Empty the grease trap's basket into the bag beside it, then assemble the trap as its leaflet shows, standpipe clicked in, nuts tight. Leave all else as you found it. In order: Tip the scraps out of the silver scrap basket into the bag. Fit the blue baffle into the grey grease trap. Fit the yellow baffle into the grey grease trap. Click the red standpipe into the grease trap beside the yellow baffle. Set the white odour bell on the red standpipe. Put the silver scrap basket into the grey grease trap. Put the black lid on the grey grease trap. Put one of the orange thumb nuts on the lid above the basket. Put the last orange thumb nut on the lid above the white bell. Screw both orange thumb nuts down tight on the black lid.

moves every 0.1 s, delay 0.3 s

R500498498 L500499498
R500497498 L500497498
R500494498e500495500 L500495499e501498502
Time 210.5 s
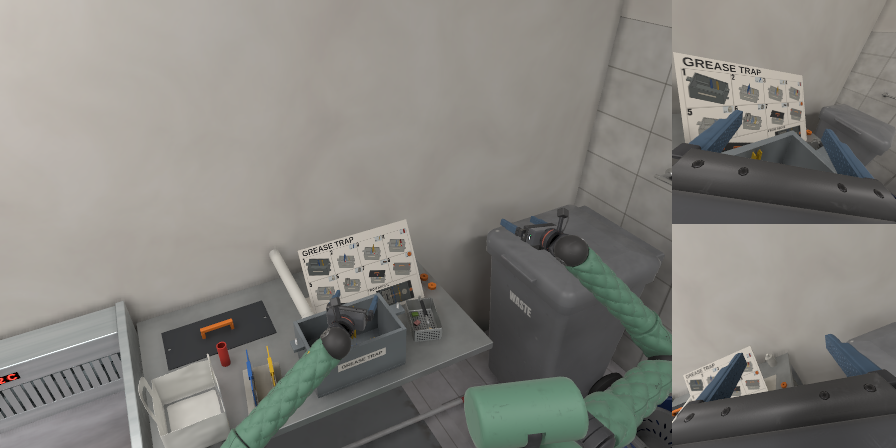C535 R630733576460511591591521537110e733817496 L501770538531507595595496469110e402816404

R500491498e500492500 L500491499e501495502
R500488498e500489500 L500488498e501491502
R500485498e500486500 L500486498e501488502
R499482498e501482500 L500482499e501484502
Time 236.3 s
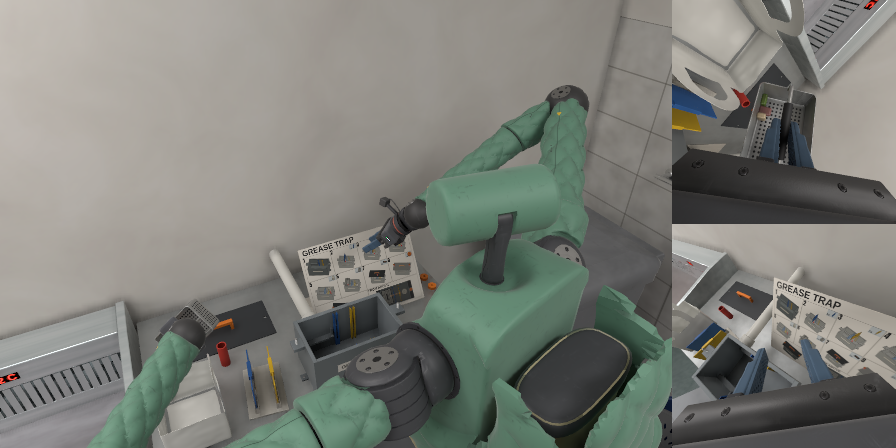C535 R513742565430567525537504593046e658644578 L380751480461565565432432528012e394697319

R527497513502491504500e521492483 L501504493511500500500
R524497513502492503500e507475485 L500505494510500499500
R522497512501492503500e499467487 L499505494510500499500
R523499512501493503500 L499505493511500499500
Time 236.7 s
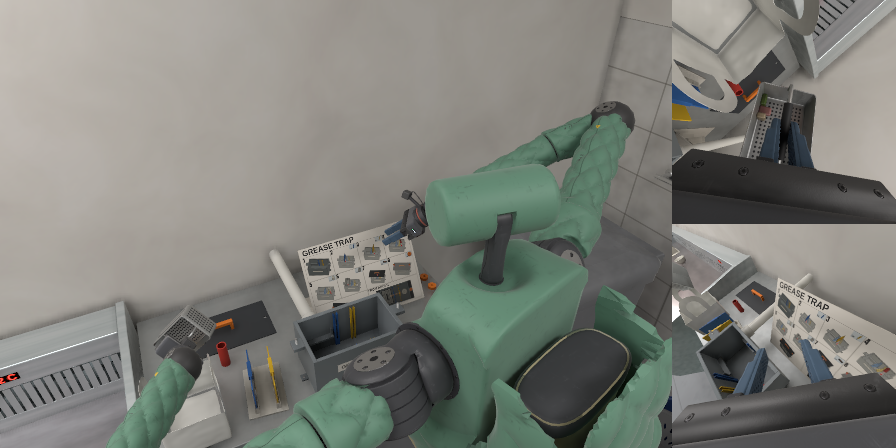C535 R527741572421560513519504598046e683652567 L380753476463551578431429513012e399694311

R524502513501498502500 L500506492512500499500
R525505513501504501500 L501507492512500499500
R525506513501506501500 L502506492512500499500
R521508512500509501500 L502506493513500499500
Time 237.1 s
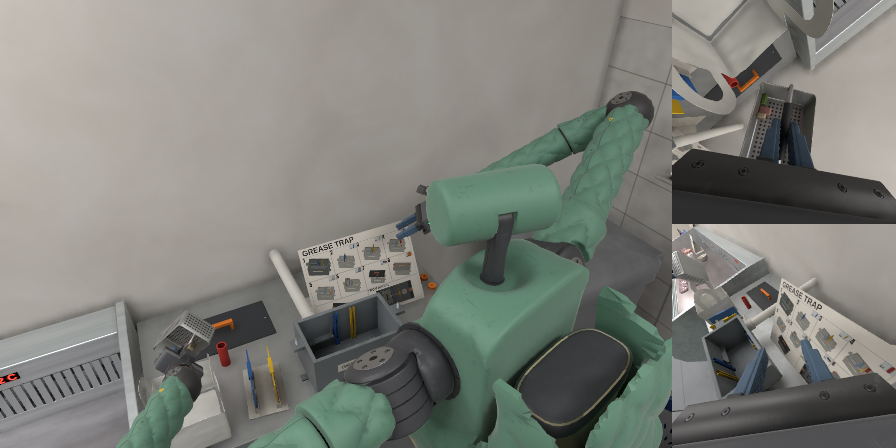C535 R537741577417555505507502600046e687641559 L379756474464539585429430503012e401693308

R514511509500514499500 L501509493514500499500
R509512507499517498500 L500510493514500499500
R507514505499521497500 L499512492516500499500
R505516505499525496500 L499515491520499499500
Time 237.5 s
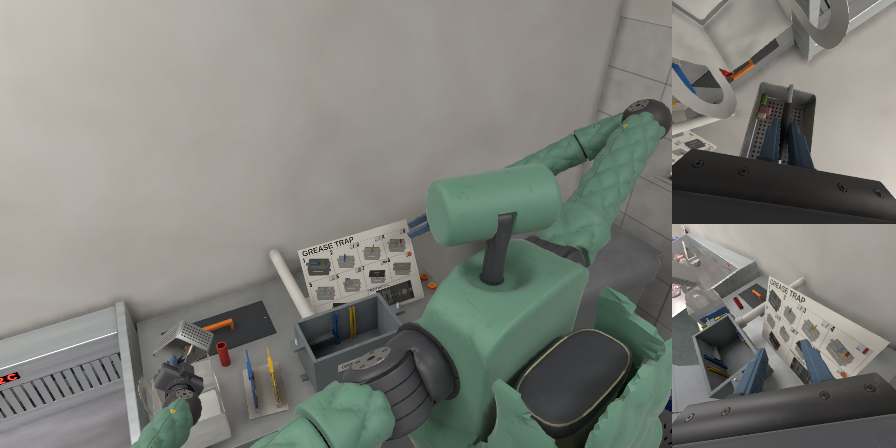C535 R546744583416554512515502599046e698648553 L379760470465524590427432490012e402693306

R504517503499527496500 L500516490521500499500
R503518502499527496500 L501516491519500498500
R499516499499524496500e487591507 L501512493516500499500
R490512493498518496500e474586511 L501506496509500500500
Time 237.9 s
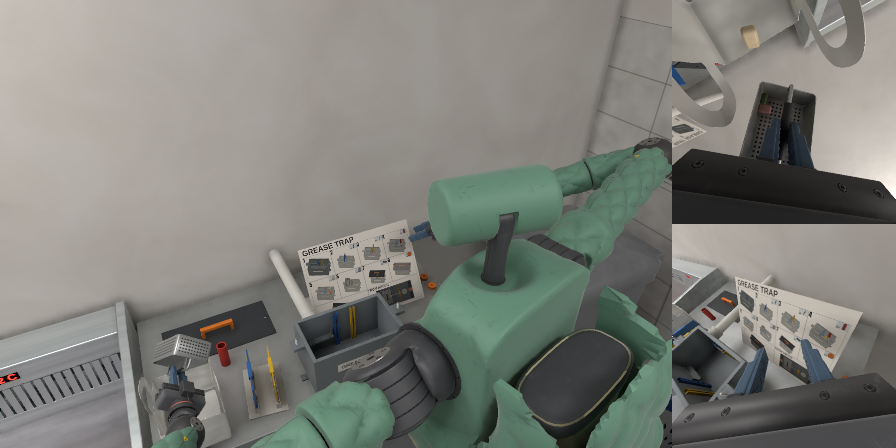C535 R549750586426557535544502590046e707676551 L378766467465502594426438474012e401698309

R479508487498515496500e460586517 L501500499503500500500
R471507482498511497500e450580519 L501498499
R461502477499504497500e443573519
R454499473499498498500
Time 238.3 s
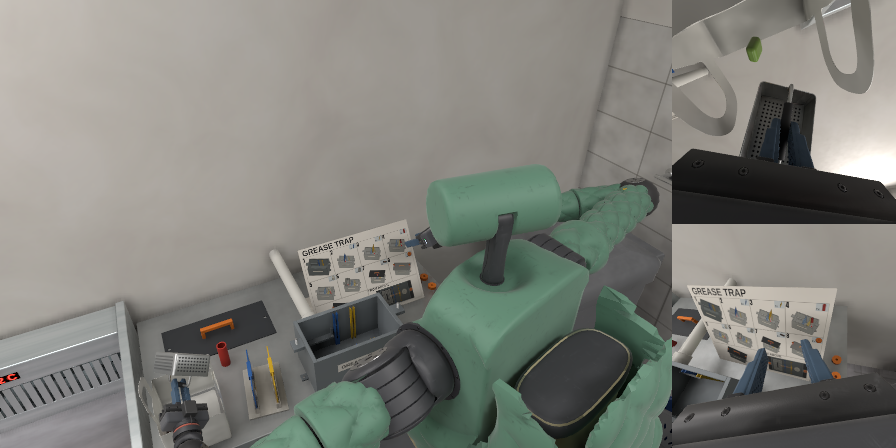C535 R547757586445562556572501570046e703709554 L378772464465482592424447461012e399705314

R451497471498496498500
R449497469498496498500
R447497468498496498500
R447497469498496498500
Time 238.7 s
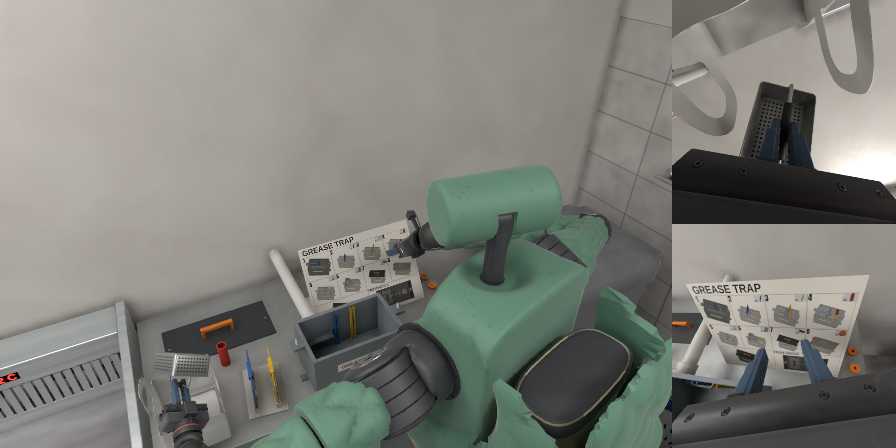C535 R530759577452566558577499564046e680740562 L378773464465482592424448461012e399705314

R448497469498496498500e422533504
R448497470498496498500e425528501
R448497470497495499500e426522497
R449497470497495499500e430513498
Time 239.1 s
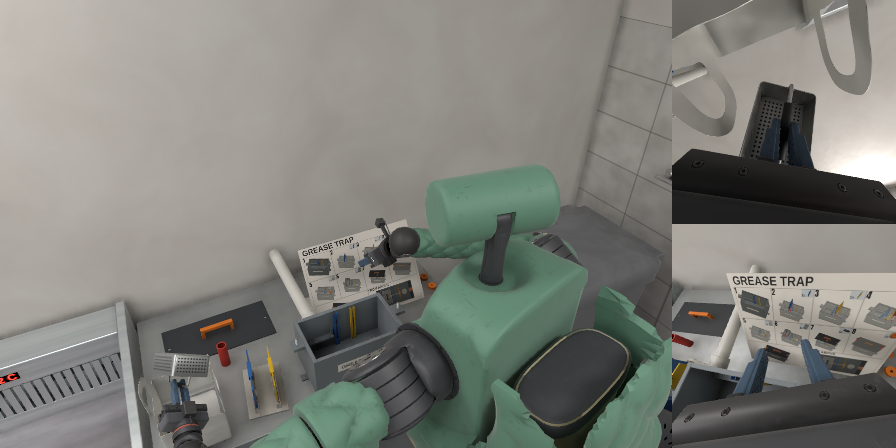C535 R506758564451569553573499569046e648760568 L378773464465482592424448461012e399705313

R453497472498496499500e436502502
R460496476499497499500
R469497481499497499500
R478497486499498499500
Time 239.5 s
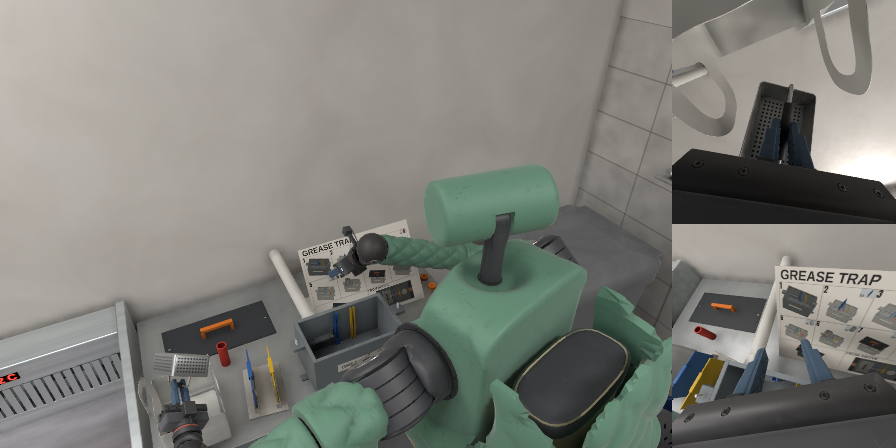C535 R482757552449572547568500574046e617769569 L378773464465482592424448461012e399705313

R489498493
R498498498
hold
hold
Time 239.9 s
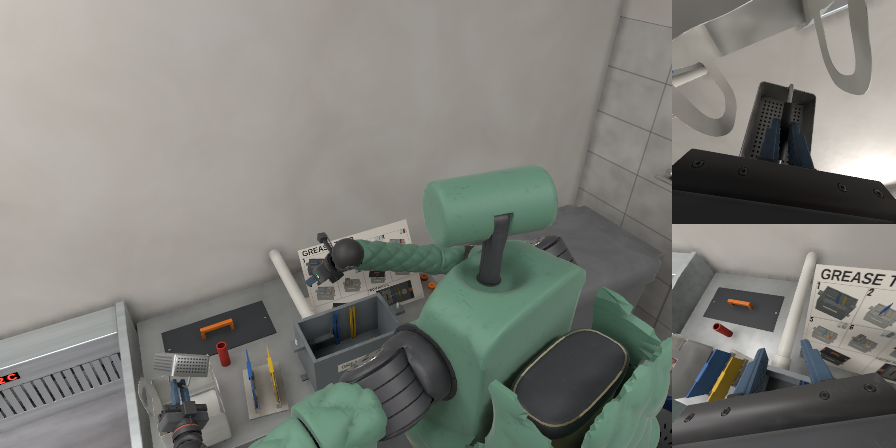C535 R466757543449574544565499576046e598769569 L378773464465482592424448461012e399705313

hold
hold
R501499500
R501499500
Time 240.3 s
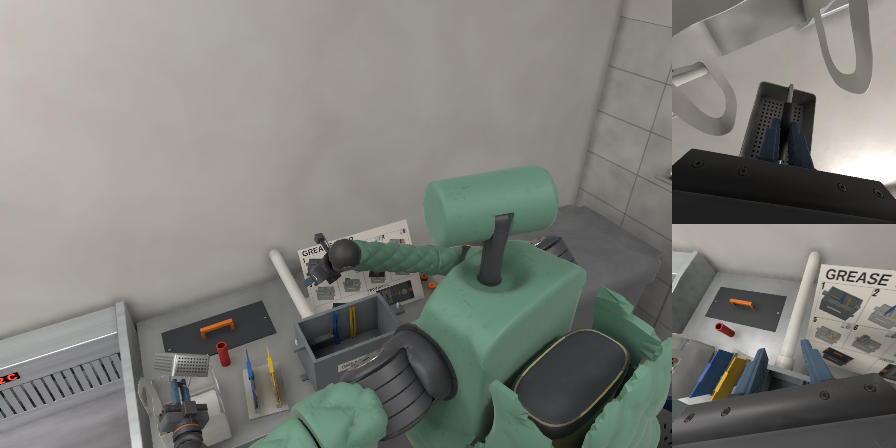C535 R466756543449574544565500576046e596769569 L378772464465482592424448461012e399705313

hold
hold
Re498495503
R501498500e500483512
Re500473518
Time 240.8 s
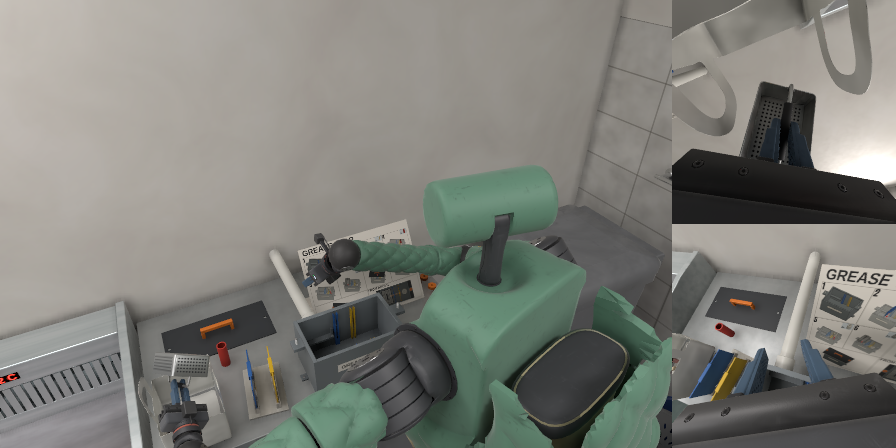C535 R465757543449574544565500576046e596769569 L378773464465482592424448461012e399705313

Re500470520
Re499470519
Re499470518
R502498500e499469517
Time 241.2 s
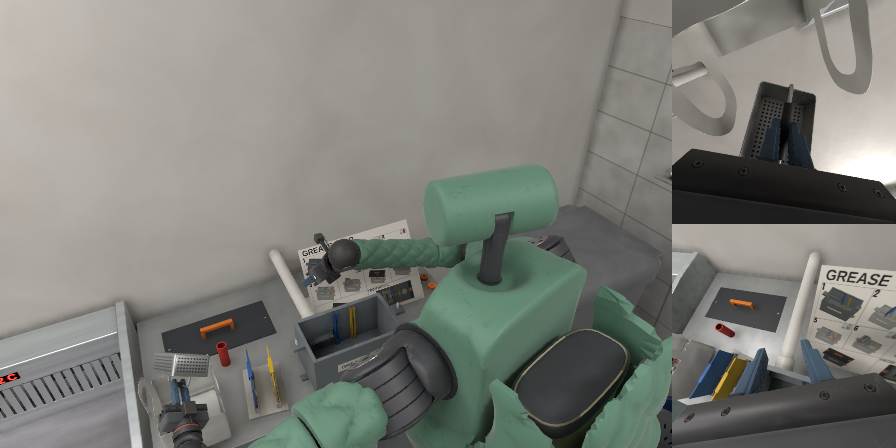C535 R465756543449574544565499576046e597762574 L378772464465482592424448461012e399705313

Re498469515
Re497469514
Re497470513
Re496470512
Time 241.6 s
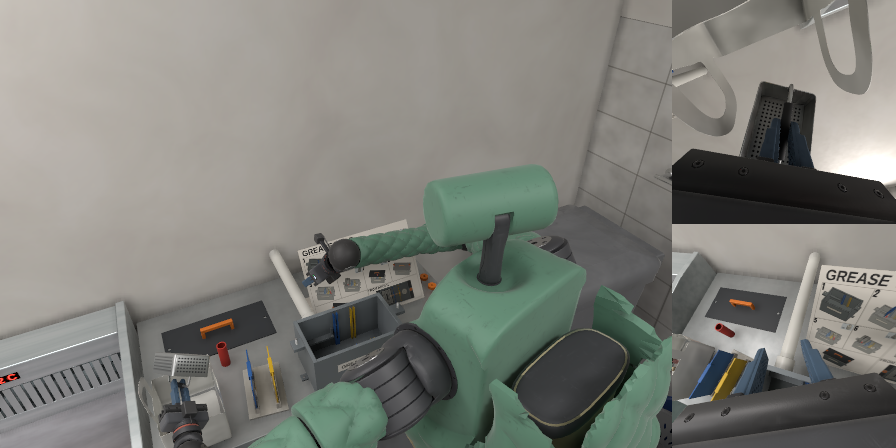C535 R465757543449574544565499576046e598749581 L378772464465482592424448461012e399705313

Re495469511
Re495469510
Re495472508
hold
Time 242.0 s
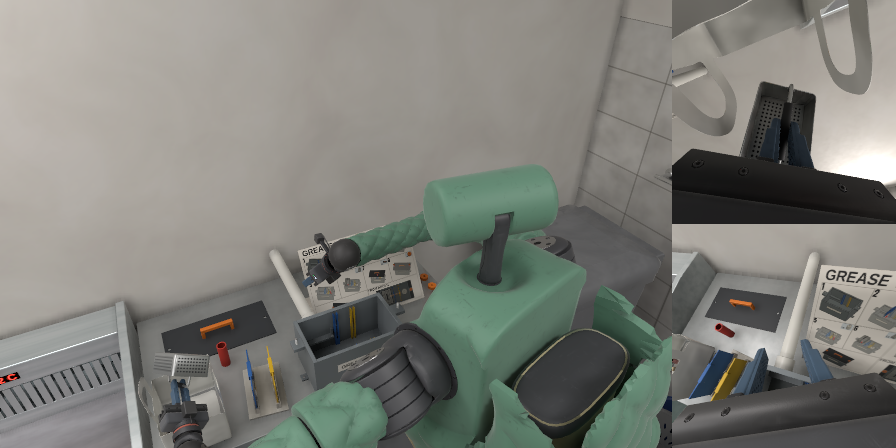C535 R465757543449574544565499576046e598735588 L378773464465482592424448461012e399705313

hold
hold
L501486506489500501500
L501476510478500502500
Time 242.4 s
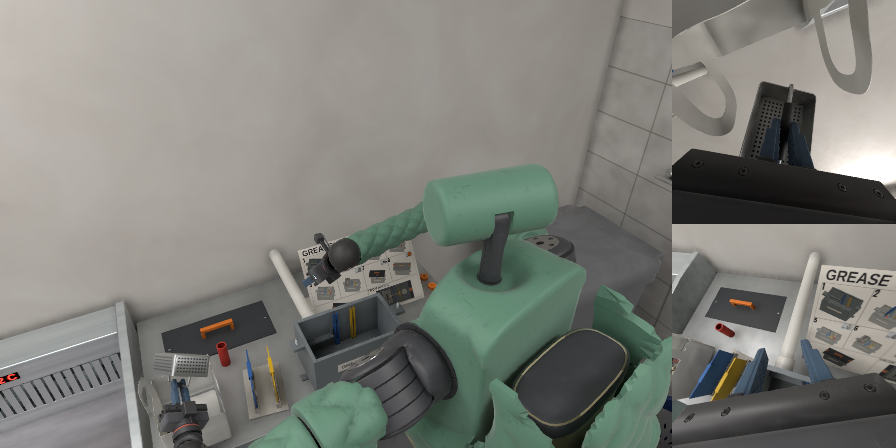C535 R465757543449574543564499576046e597724591 L378773464465482592424448461012e399705313

L504474510477500502500
R503498500 L505480509482500502500
L503482509485500501500
L501484508487500501500
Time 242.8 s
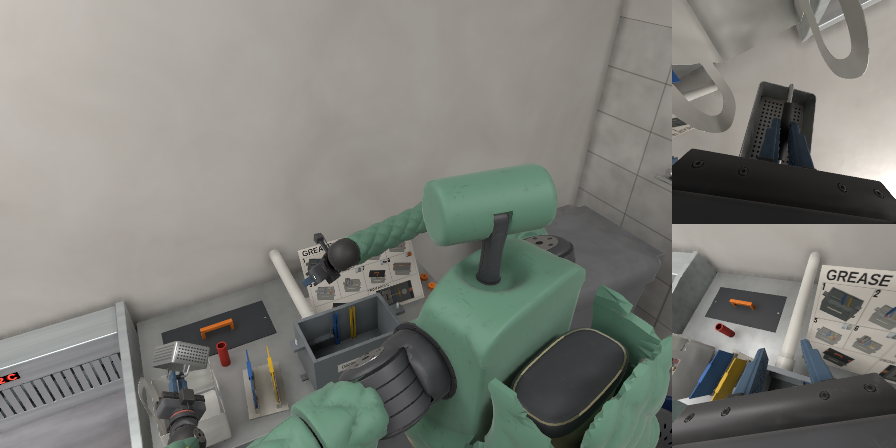C535 R465757543449574543564499576046e597724591 L378767467465501594426439473012e400699310

L501485507488501502500
L502486507489501501500
L503486507489500501500
L503487507489500501500
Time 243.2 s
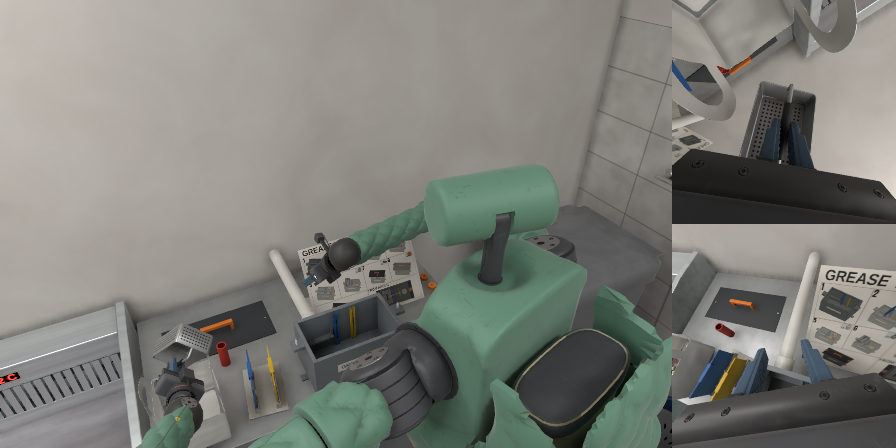C535 R465756543449574543564500576046e597724591 L379761471464523591428432489012e402694307

L503486507488500502500
L502485507487501503500
L502486507485502504500
L502486506484503505500
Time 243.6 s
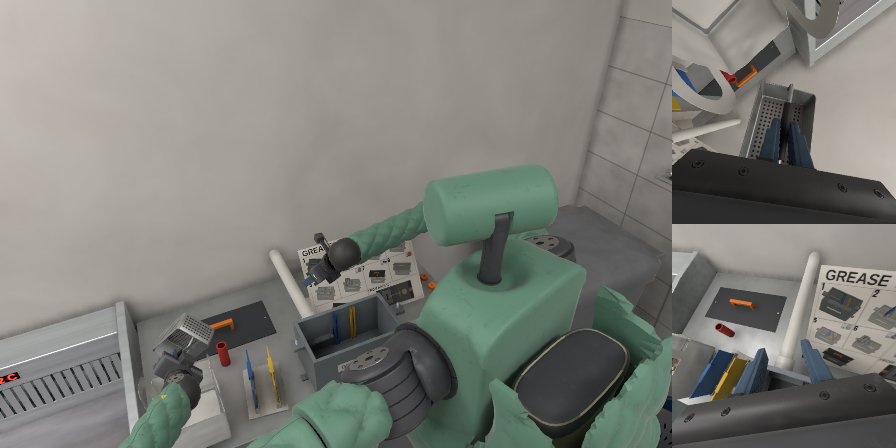C535 R465756543449574543564499576046e597724591 L379756474464538585429430502012e402692307

L501487504483508508500
L500489501482513513500
L498491498483515516500
R500499498 L498492497483517517500
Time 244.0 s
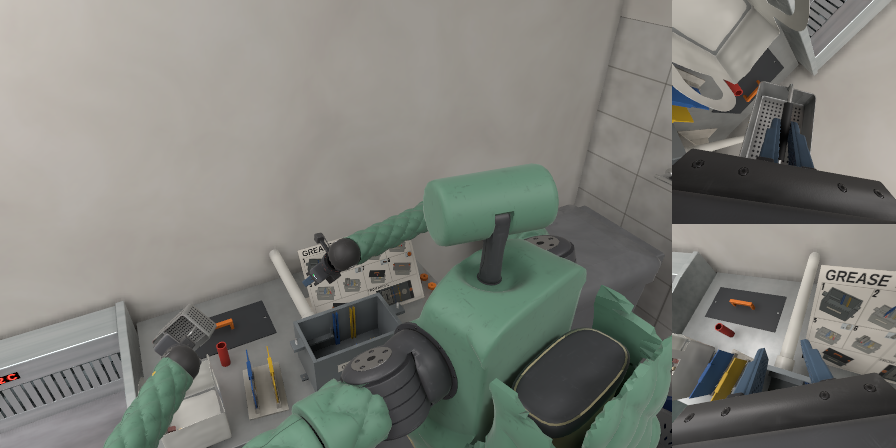C535 R465756543449574543564499576046e597724591 L379751476464555576435427522012e399693311

R492505490498504499500 L498493497483517517500
R482512480496508498500 L497494497483518517500
R472518471494511497500 L496496496484518516500
R467522466493513496500 L496495495484518516500
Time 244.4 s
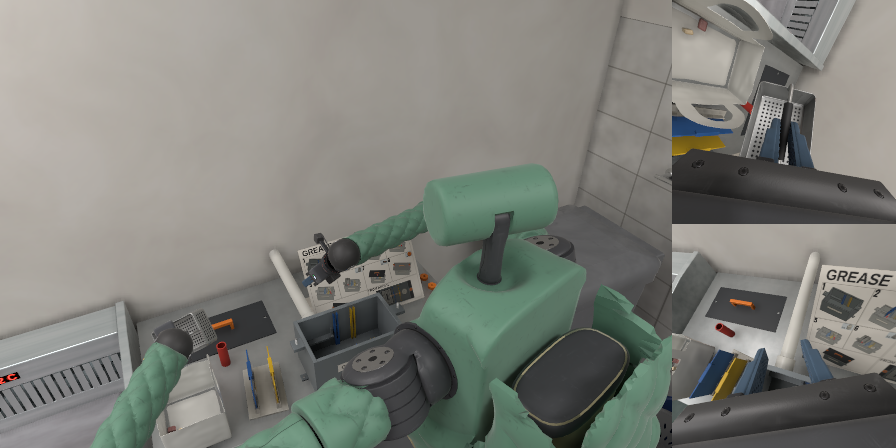C535 R465757543450575544565500576046e597724591 L378748476467566567463425555012e398693313

R465523463493514495500 L497495495484518517500
R466522463493514495500 L497494496485517517500
R467522463493513495500 L498493496485517517500
R466523463493513496500 L498493496484518516500
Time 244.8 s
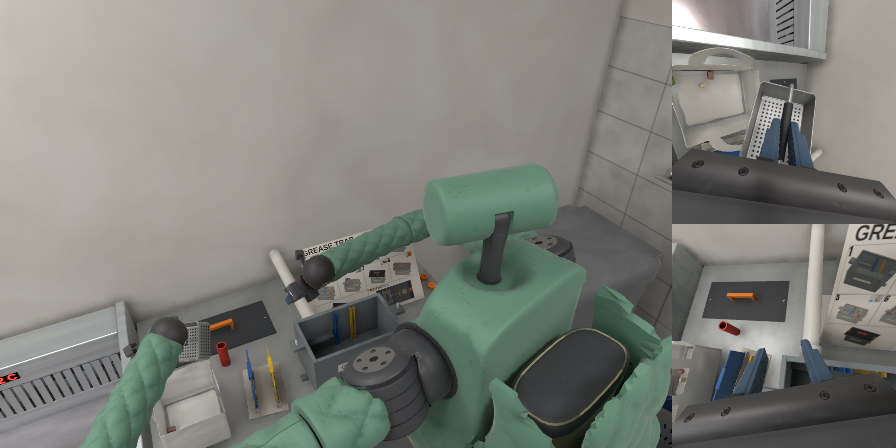C535 R451766530462581544578503563046e575733584 L375747474466573559500437578012e396694315

R465524461493514496500 L498495496483519516500e493501511
R466522462493514496500e447505463 L496496496484518517500e493500512
R469519466494513496500e452494469 L495496496484518517500
R473515472495511497500e459487474 L496497496485517515500
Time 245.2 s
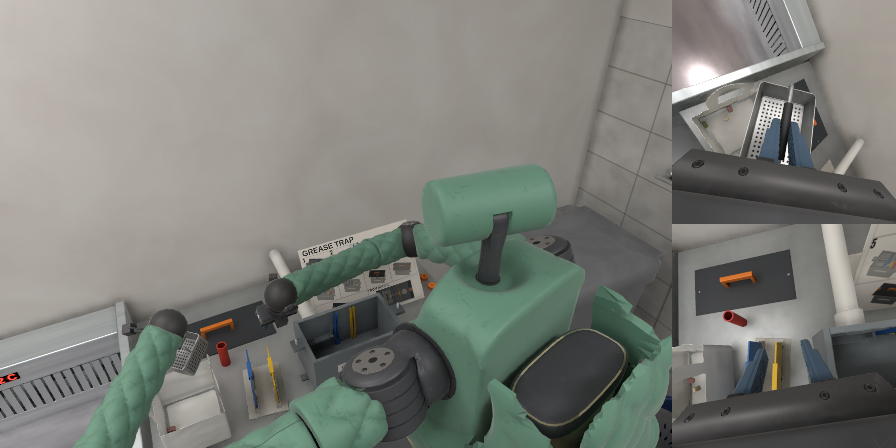C535 R434777514477588541589503545046e550743570 L373745472462577551536462585012e395694318

R479513476495508498500e468491477 L499497497491511510500
R485509482496506498500 L502496499497504504500
R493505490 L503497500
R499500497499501500500 L502497501500500500500
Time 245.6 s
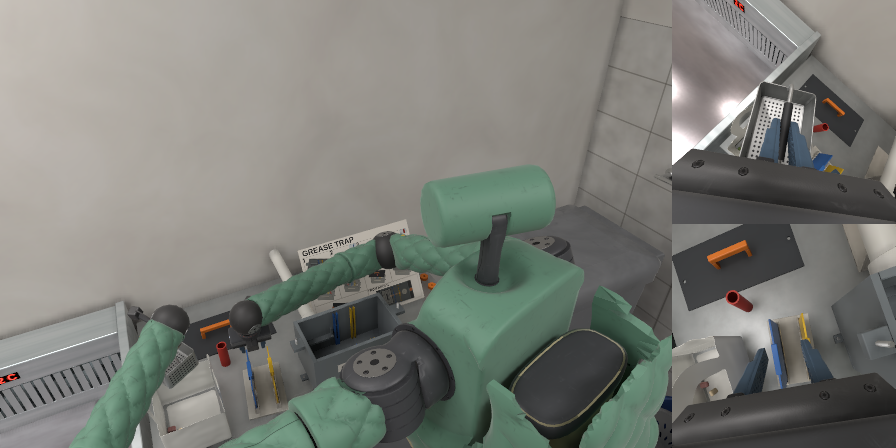C535 R420786500489593536596500528046e530743557 L370745471455578544563492578012e394694320

hold
hold
hold
hold
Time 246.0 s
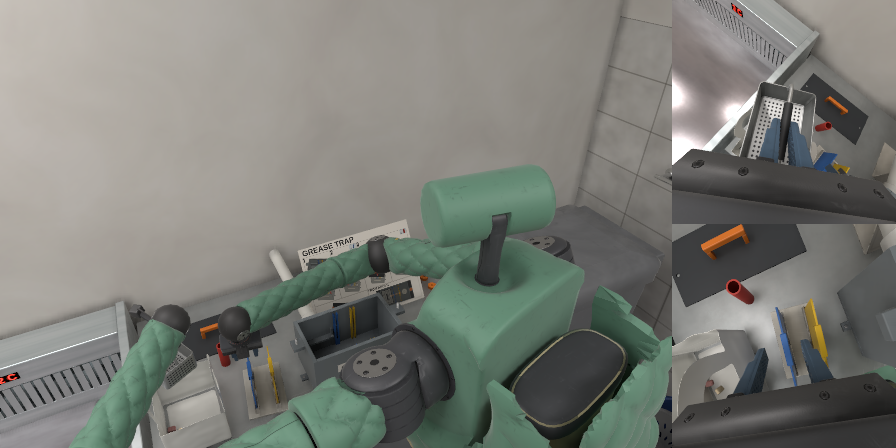C535 R417788497493594533597499523046e524743553 L371745470455578544564494576012e393694321

hold
hold
L504497501
L505497501
hold
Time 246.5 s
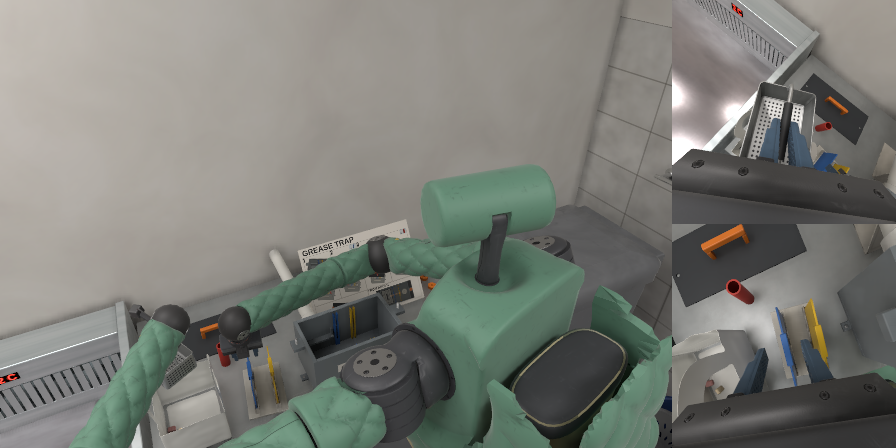C535 R416788497492594533597500523046e524743553 L370745470455578544564494577012e393694321

L502497500499500500500
hold
hold
R501509499500499501500
